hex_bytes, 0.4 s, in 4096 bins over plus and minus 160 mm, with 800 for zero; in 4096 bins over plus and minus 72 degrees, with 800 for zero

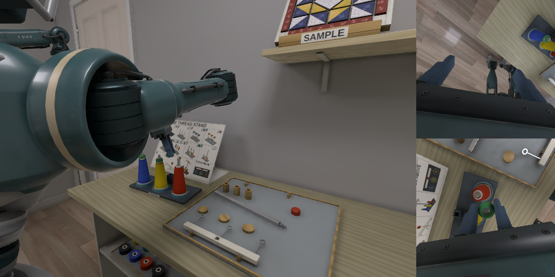R -144 218 738, 30 95 0, 0 0 -100, 29. L -581 -13 850, 0 100 0, 98 0 -20, 110. Base. Camera 1217, 0 22 98, 100 1 0

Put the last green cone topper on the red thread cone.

7D97A18177F6800801FE5800800800800800800000800800800
